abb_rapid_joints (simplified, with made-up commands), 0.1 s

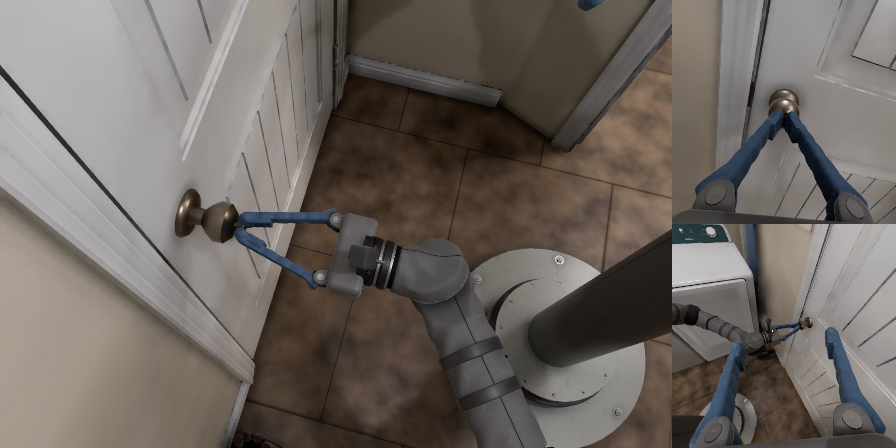R joints 68 47 -26 140 -125 97 -16, 422 -84 1250, 51 70 -50, 86 -45 25, 124. L joints 35 33 -64 102 -28 -63 -66, 676 124 936, 100 -8 0, -8 -99 11, 4. Camera 525 363 1663, 5 -34 -94, -98 -19 1
T_ROB_R: MoveAbsJ [67.7,47.2,-25.7,139.8,-124.7,96.5,-15.7], v10, fine, tool0;
T_ROB_R: g_MoveTo 124.0;
T_ROB_L: MoveAbsJ [34.6,32.7,-63.9,102.1,-28.2,-63.3,-66.4], v10, fine, tool0;
T_ROB_L: g_MoveTo 3.9;

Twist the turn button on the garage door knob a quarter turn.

T_ROB_L: MoveAbsJ [36.4,33.3,-66.2,101.9,-27.3,-64.6,-72.7], v100, fine, tool0;
T_ROB_L: g_MoveTo 0.0;
